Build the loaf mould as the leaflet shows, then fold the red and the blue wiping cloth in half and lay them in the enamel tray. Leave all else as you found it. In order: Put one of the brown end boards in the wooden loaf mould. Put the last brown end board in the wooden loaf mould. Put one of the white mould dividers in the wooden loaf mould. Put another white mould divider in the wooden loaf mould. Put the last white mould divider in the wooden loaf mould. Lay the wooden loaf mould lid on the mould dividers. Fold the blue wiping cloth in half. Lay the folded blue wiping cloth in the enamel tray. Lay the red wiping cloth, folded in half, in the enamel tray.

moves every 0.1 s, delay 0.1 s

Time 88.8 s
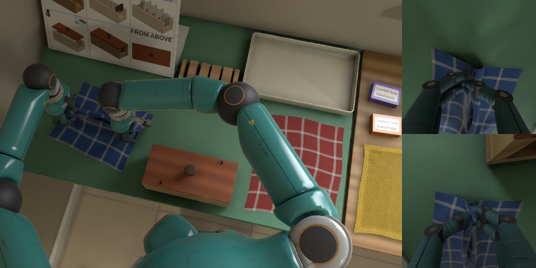C572 R449771343500600500472500404000t500497641i512511644m488509646e521693332 L405771355500600500528500596000t500502641i512489645m488489645e395706282

R500504500t500510495i500491497m500487495 L500504500t500491496i500512495m500512495
R500507500t500518489i500484493m500480490 L500507500t500483490i500519491m500519491
R500509499t500520488i500483492m500479489 L500509500t500482489i500520490m500520490
R500508499 L500507500
R500505500t500511493i500490495m500487493 L500505499t500491494i500513494m500513494
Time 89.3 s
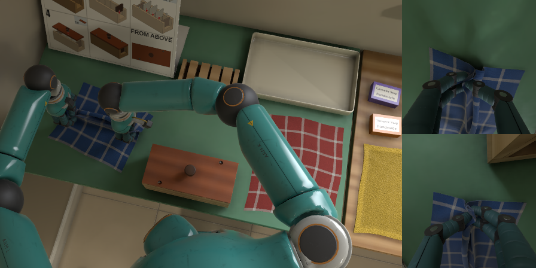C572 R449773343500600499472499404000t500497641i512510644m488508646e520695331 L405773355500600500528500596000t500501641i512489645m488489645e396707282

Rt500494501i500502500m500501499 Lt500508502i500500499m500501499
Rt500482504i500510502m500511501 Lt500520505i500491501m500491501
Rt500480504i500512502m500513501 Lt500522505i500488501m500489501
Ri500510502
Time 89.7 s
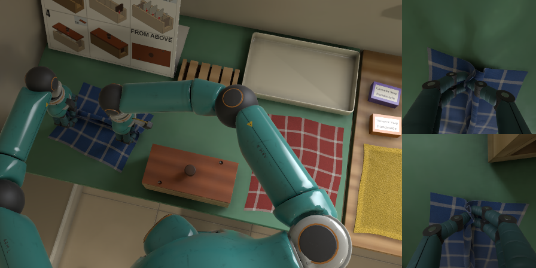C572 R449774343500600499472500404003t500492643i512512645m488511645e520696331 L405775355500600500528500596002t500508642i512488645m488488645e396707282

Rt500494501i500504501 Lt500506501i500495501m500496501
Rm500502500 Lt500501500
R500499500 L500498500
R500490500500502500500 L500490499500502500500i500501500
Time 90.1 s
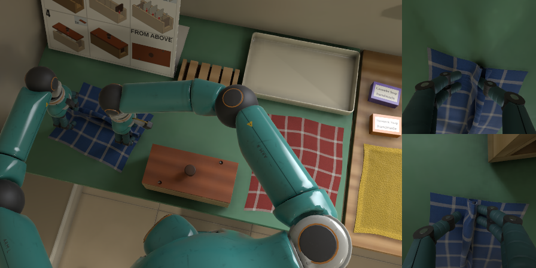C572 R449774343500600499472500404027t500477645i512521647m488521646e520696331 L405775355500600500528500596027t500523645i512478647m488479647e396707282

R500480501500504500500t500504500i500496500m500496500 L499482497501505500500t500496500i500505500m500504500
R501480508500506500500t500504499i500497499m500497499 L496485488500507500500t500496499i500504499m500504499
R502488516500507500500t500513495i500490497m500490497 L494494479500507500500t500487496i500510497m500511497
R503498523500507500500t500502499i500498499m500498499 L493500475500506500500t500498499i500502499m500502499
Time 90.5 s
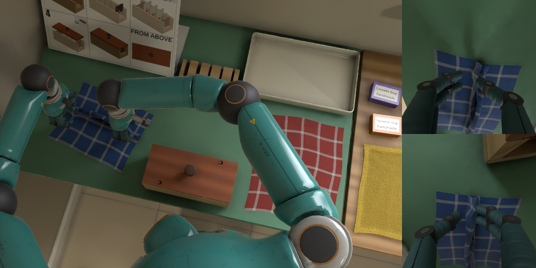C572 R449768344500600500467500406022t500480645i512519647m488519646e521692332 L404769353500600500534500594021t500520645i512481647m488481647e392705279

R502505525500506500500t500509497i500493498m500493498 L493502476500506500500t500492497i500507498m500507498
R502509523500505500500t500496503i500503502m500502502 L494504479499505500500t500504503i500497502m500497502
R502507519500504500500t500501500i500498500m500499500 L495504483499504499500
R501504511t500494503i500504502m500503502 L497502490t500505502
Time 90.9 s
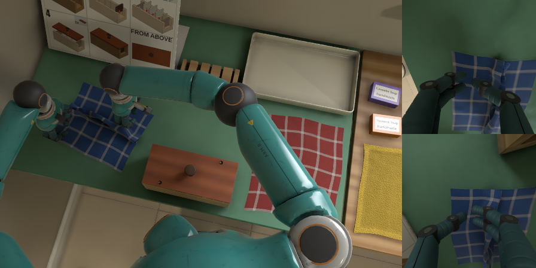C572 R450769354500600499459499409009t500488643i512513645m488514645e519694331 L401770343499600500542500591009t500513643i512487645m488487645e383706270

L498500497500501500500m500498500
L500500500t500501500
Rt500499500i500501500
Rm500501500
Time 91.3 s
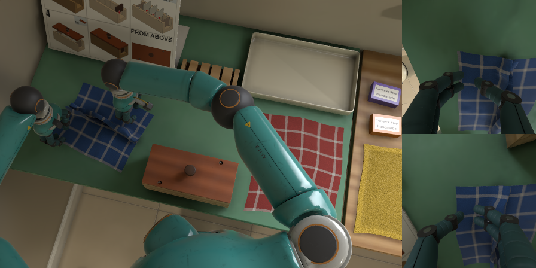C572 R450770357500600499457499410017t500483646i512516647m488516646e518695330 L400770340500600500544500590017t500518645i512483647m488484647e381706268

hold
hold
R500507500501501500500e499500499 L501507502
R500514500 L501514503
R500516500 L501517503
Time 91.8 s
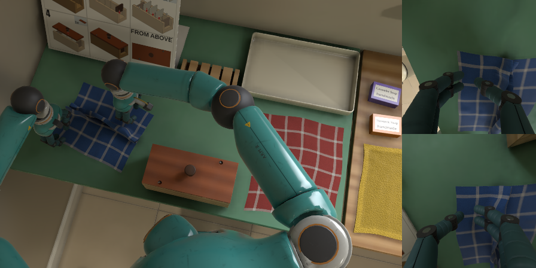C572 R450771357500600500456500410018t500482645i512517646m488517647e518695330 L400771341500600500544500590018t500518645i512483647m488483646e382707268

R500513500 L501514503
R501507501 L501508502
L501502501500499500500
hold
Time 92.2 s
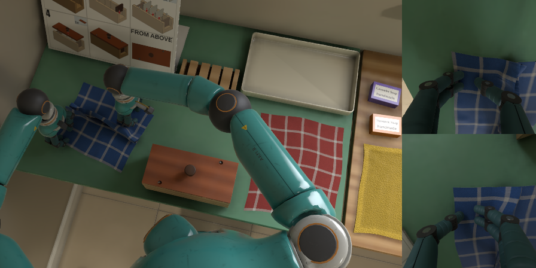C572 R450776357500600500456500410018t500482645i512517646m488517647e517698329 L401777342500600500544500590018t500518645i512483647m488483646e384709269

L500500500500500500500
hold
R500501500 L500501500
R500502500 L500502500
R499503499 L500502500
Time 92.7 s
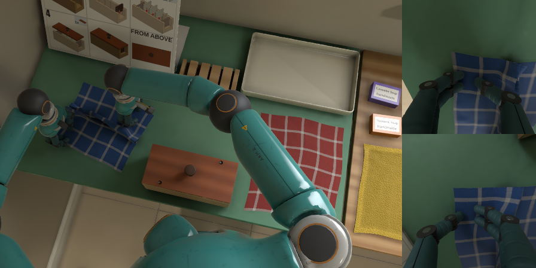C572 R450777357500600500456500410018t500482645i512517646m488517647e517698329 L401777342500600500543500590018t500518645i512483647m488483646e384709270

R500502500 L500502499
R502502506500499500500 L499502494500499500500
R504503511501498501500 L497502488500498500500
R506502515 L496502485500498500500
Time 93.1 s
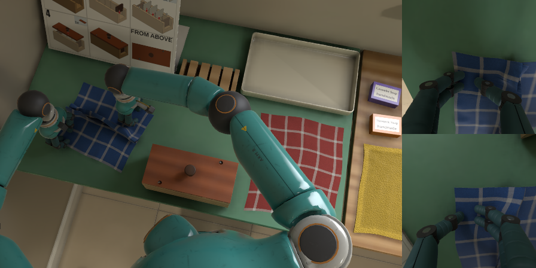C572 R451777358500600500457500410018t500483645i512519647m488517646e517698329 L401777340500600500542500591017t500518646i512485646m488484646e383710269

R507502518502498500500 L496502485499498500500i500498500
R507502518502498500500t500502500i500496499m500498500 L496502485499498500500m500498501
R507502517502498501500t500505499i500492498m500496499 L496503484499497500500i500497501
R507502517502498501500t500508497i500489497m500494498 L496503484
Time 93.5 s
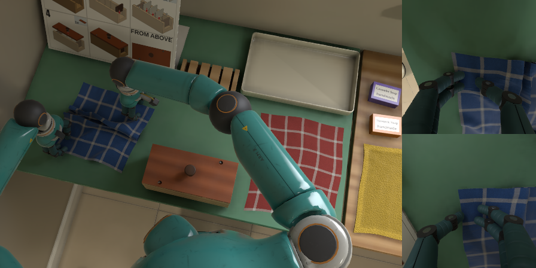C572 R453777364498600501460500408020t500483645i512524647m488516646e517698329 L399777334500600500540500592018t500520646i512484646m488484646e379710263

R507501517502498500500t500498500i500493499m500501500 L496502483499498500500t500497499m500497501
R506500516502498500500t500495501i500495500m500503501 L495502483499497500500
R505500515502498500500t500494502 L495502484t500497499i500497500
R503501510 L497502490t500498500i500496501m500496502
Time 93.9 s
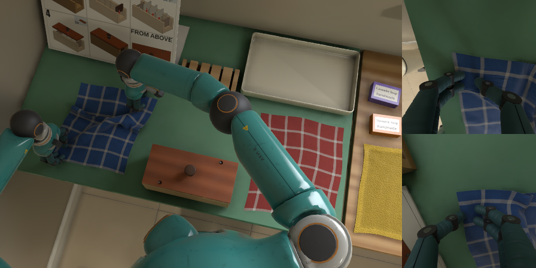C572 R455777369497600502462501407015t500485644i512518646m488515646e517699329 L398777329500600500537500593017t500519645i512485646m488485646e376709258

R502501505501499500500i500496500 L499502496
Ri500495499 Lt500500501m500495502
Ri500494499 Lt500501500
Li500497501m500494502
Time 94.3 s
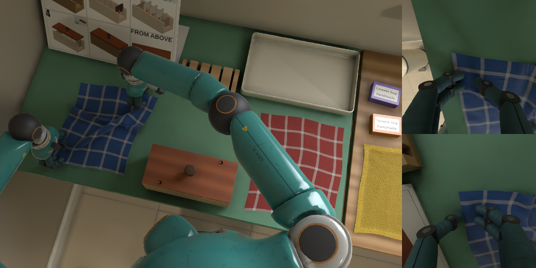C572 R455777372497600503464502407019t500482645i512519647m488516646e517699329 L398777326500600500536500593016t500517646i512483646m488485646e375709256

Ri500493499
Lt500501500m500493502
R501493501501499500500 L500500498500498500500
R500481499500498500500 L500496498500497500500
R495476489500495500500i500500499 L499491499499496500500i500497501
R489481474500494499500i500503500 L499487500500494500500i500501500m500498500
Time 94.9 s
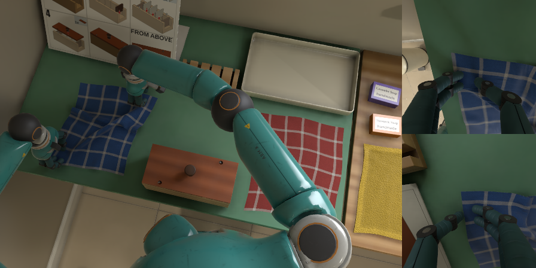C572 R456773372497600503465502406016t500482645i512513646m488516646e519697330 L398777326500600500534500594020t500518645i512481647m488481647e374709256

R484491461499493499500 L498487502500493500500m500503499
R481497453499493499500i500503501e498494500 L497487504500493500500m500504499
R480501449499493499500e493496497 L495489506500492500500
R479502449499493499500e489498495 L493492509500491500500
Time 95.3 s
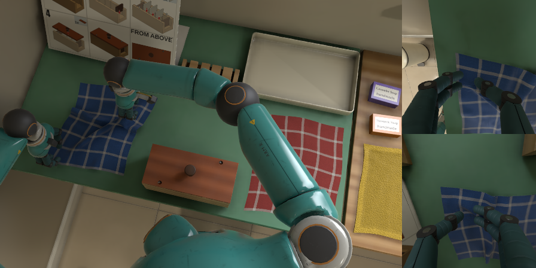C572 R451768359498600503474502404017t500482645i512515646m488516646e520693332 L397772326500600500526500597020t500518645i512482647m488480647e374707256

R479503449499492499500e486500493 L491496511500492500500
R479503449499492499500e484502491 L489500513500492500500
R479501449499493500500e481501488 L487500515500492500500
R479502449499493500500 L487502515500492500500
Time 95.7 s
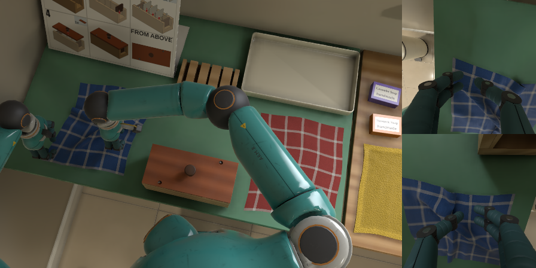C572 R441769334499600502486502401018t500482645i512517647m488516646e514693329 L393769331500600500512500599019t500518645i512482647m488482647e375706259

R479502449499493499500 L488502514500492500500
R480503448499493499500 L489503513500493500500
R480502451500493500500 L490501511500494500500
R482502455500493500500 L492501509500495500500
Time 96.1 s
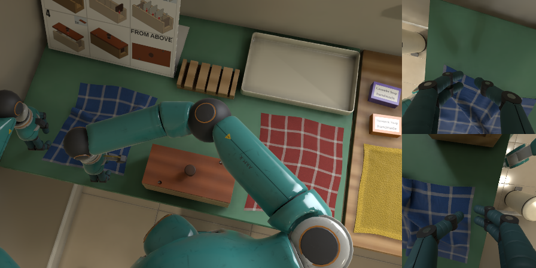C572 R432769312500600501497501400018t500482645i512517647m488516646e505694322 L388770338500600499501501600019t500518645i512482647m488482647e378705264

R486501464499495499500 L494501507500496501500
R490501475499497499500 L495501506500497501500
R494501487500498500500 L497501504500498500500
R498500495
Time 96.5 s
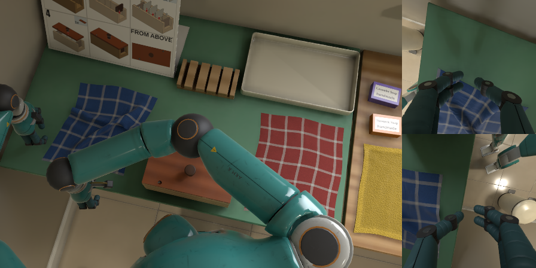C572 R426770296501600501505501400018t500482645i512517647m488516647e496695314 L385770341500600499494501600019t500518645i512482647m488482647e381705267

hold
hold
hold
hold
B500500498
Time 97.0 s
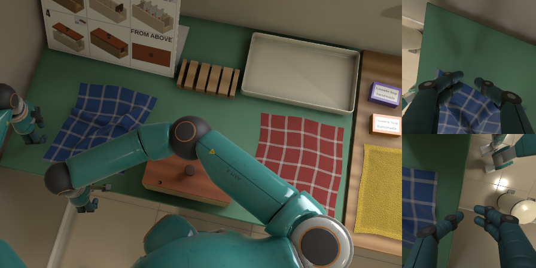C572 R425770295500600501506501400018t500482645i512517647m488516647e496695313 L384770341500600499494501600019t500518645i512482647m488482647e381705267

B502502488
B506504472
B510506455
B513507443
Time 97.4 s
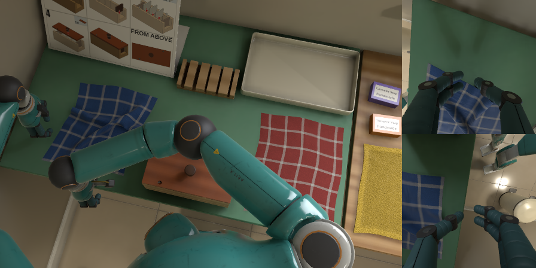C572 R428770300500600501500501400018t500482645i512517647m488516647e498695314 L389770349500600499499501600019t500518645i512482647m488482647e381705273

B514507439
B513507443
B510506452
B507504468
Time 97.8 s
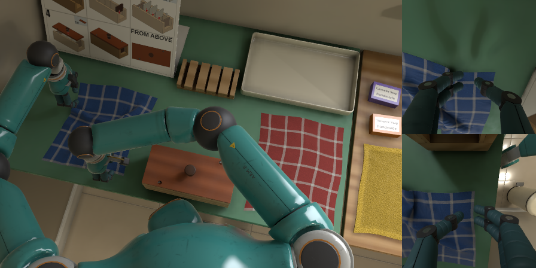C572 R437770317500600501482501402018t500482645i512517647m488516647e509695318 L407770372500600499517501599019t500518645i512482647m488482647e386705298

R500500499 B503501486
hold
hold
hold
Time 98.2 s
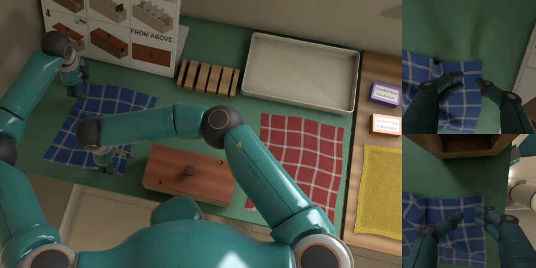C572 R439770320500600501478501402018t500482645i512517647m488516647e512695319 L412770376500600499521501598019t500518645i512482647m488482647e389705306

hold
hold
hold
hold
R500507500 L500507500
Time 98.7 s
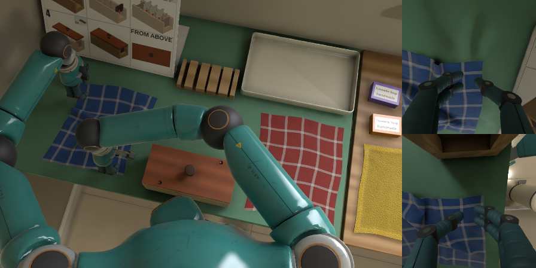C572 R439770320500600501479501402018t500482645i512517647m488516647e512695319 L412770376500600499521501598019t500518645i512482647m488482647e389705306

R500514500 L500514500
R500516499 L500517500
R500513499 L499514500
R500507500 L500508500
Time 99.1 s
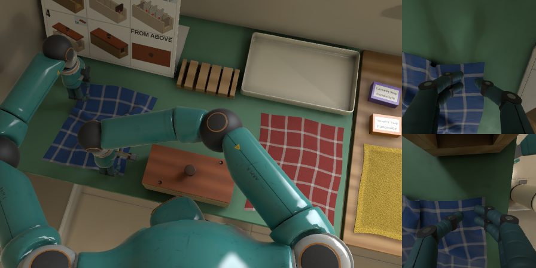C572 R439774320500600501479501402018t500482645i512517647m488516647e512698318 L412775376500600499521501598019t500518645i512482647m488482647e390707306

L500503500
R500500500 L500500500
hold
hold
hold
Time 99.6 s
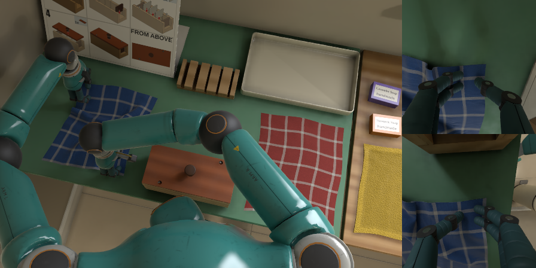C572 R439776320500600501479501402018t500482645i512517647m488516647e512699318 L412777376500600499521501598019t500518645i512482647m488482647e390708306

hold
L500499500
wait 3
R500501500
L500501500
R500502500 L500502500
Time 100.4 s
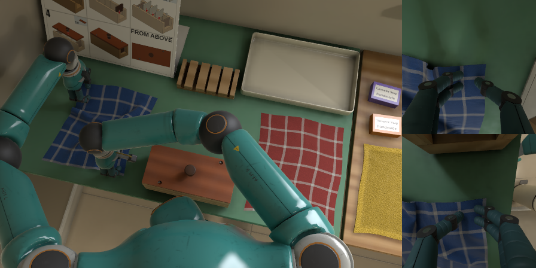C572 R439776320500600501478501402018t500482645i512517647m488516647e512699318 L412777376500600499521501598019t500518645i512482647m488482647e390708306

R500502500 L500503500
R500503497500501500500 L500503502500501500500
R499502493500503500500i500501500m500501500 L500502506500503500500
R499502489500504500500 L500503509500504500500i500502499
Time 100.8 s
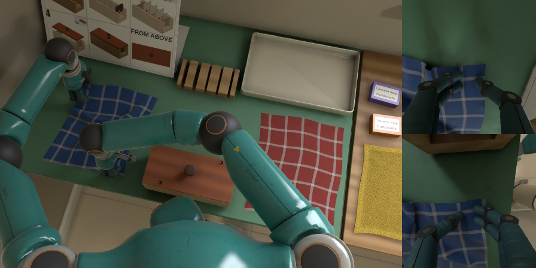C572 R439777319500600501478501402017t500482645i512516646m488516646e512699318 L412777376500600499521501598019t500518645i512481647m488482647e391708306

R499502488499504500500 L500503510501505500500m500501499
R499502488499504500500i500503501m500503501 L500503510501505500500i500506499
R499502487499504500500t500502500i500503501 L500502511501505500500t500499500i500504499m500501500
R499502487499504500500t500503499i500503501 L501502511501505499500t500496499i500506499m500503500
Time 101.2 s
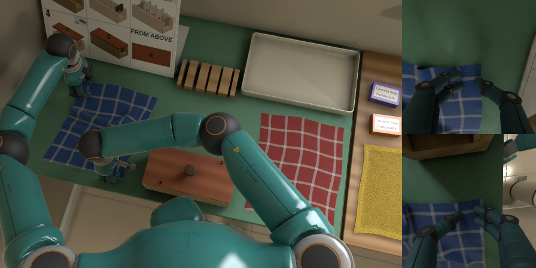C572 R439777315500600501471501404020t500479646i512516646m488516646e511700317 L412777380500600499528501596020t500518645i512478647m488483646e395708308

R499502486499505500500t500504499m500503501 L501502511501505499500t500493498i500508498m500506499
R499502488t500505499i500503501 L500501509501504500500t500492497i500510497m500507498
R499502494 Lt500495499i500509498
R499502497499500500500t500504499i500504501 L500501502501501500500t500506502i500501501m500495501
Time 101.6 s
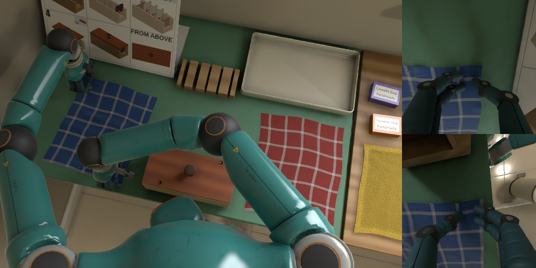C572 R439777311500600501466501406018t500481646i512516646m488516646e511700317 L413778384500600499534501594007t500511643i512484645m488489645e399707311

L500500500
hold
Li500498501
Rt500501500i500505502m500504502 Li500497501
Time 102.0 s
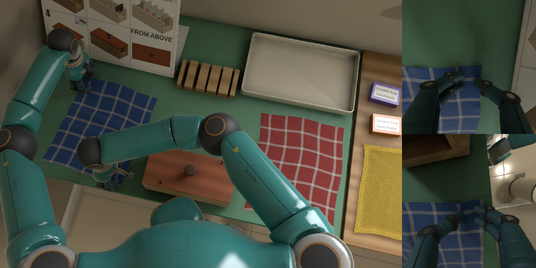C572 R439777311500600500466500406015t500484645i512516646m488516646e511700317 L413778384500600500534500594015t500517645i512485646m488484646e399707311

R499499498t500495500i500510502m500509502 L499498499t500505500i500492501m500493500
R500490498t500485500i500520501m500520501 L499488498t500513500i500482500m500483500
R501481502t500476500i500530499m500531499 L498479496t500521500i500475500m500477500
R503478514t500476500 L496477486t500523500i500477499m500478500
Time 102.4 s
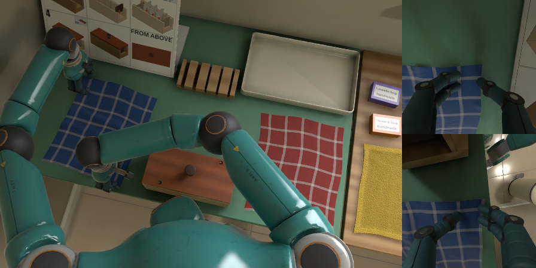C572 R439774310500600500466500406037t500475645i512529648m488528648e511700318 L412774383500600500534500594035t500526646i512474647m488474646e397706311

R507483525i500511499m500512499 L492483473500499500500t500516500i500486500
R510489535i500502500m500502500 L487489463i500494500
R512493542500499500500 L485493457
R512495542 L486495457
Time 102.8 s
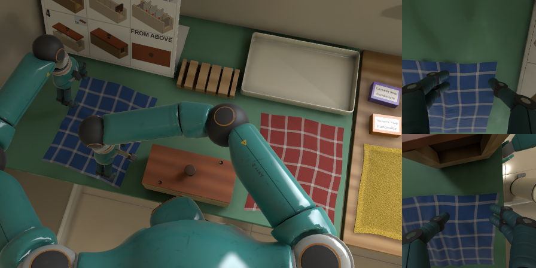C572 R442767322500600500466500406073t500455645i512545646m488545647e515695321 L408767371499600501533500594071t500545646i512456647m488457646e384703302

R511496538m500499500 L488495460
R509498529500500500500e504495503 L491496470
R506499519 L494498480
R503499509 L497500490
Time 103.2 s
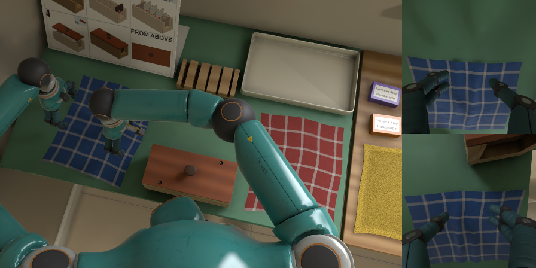C572 R446766337500600500467499406073t500455645i512544647m488544647e518694323 L403765355500600501533499594072t500545646i512456647m488456646e371701289

hold
R500500500
L500500501500499500500
hold
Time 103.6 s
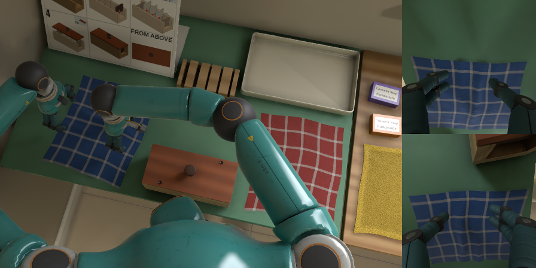C572 R446765338500600500467500406073t500455645i512544647m488544647e519693323 L403765354500600500533500594072t500545646i512456647m488456646e370700287

hold
R500502500 L501502500
R502512500 L503512500
R504523501 L505523500499501500500
R503526501 L505527501
